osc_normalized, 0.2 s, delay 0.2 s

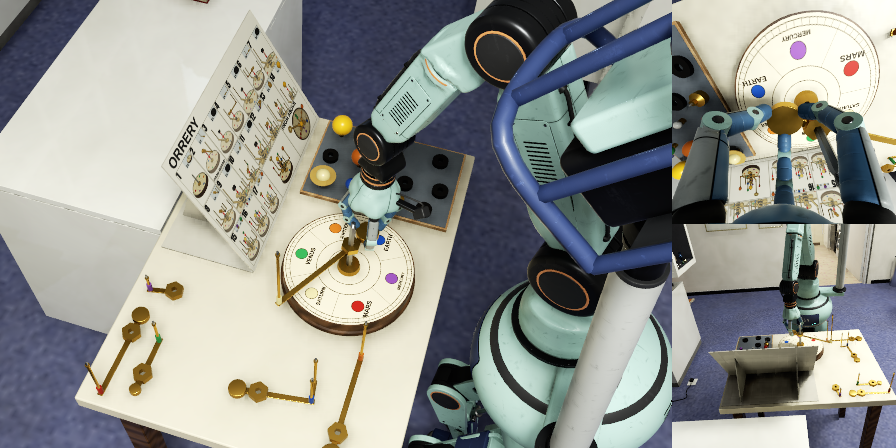R 317 -81 114, 1 3 -100, 61 79 3, 35, tips 0 -24 145, 22 13 146, -22 13 145. Base. Camera 113 698 1265, 19 -54 -82, -92 -38 4

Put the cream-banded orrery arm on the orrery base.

[0.000, 0.000, -0.044, 0.000, 0.000, 0.000, 0.72, 0.000, 0.000, 0.000, 0.000, 0.000, 0.000, 0.000, 0.000, 0.000, 0.000, 0.000, 0.000]
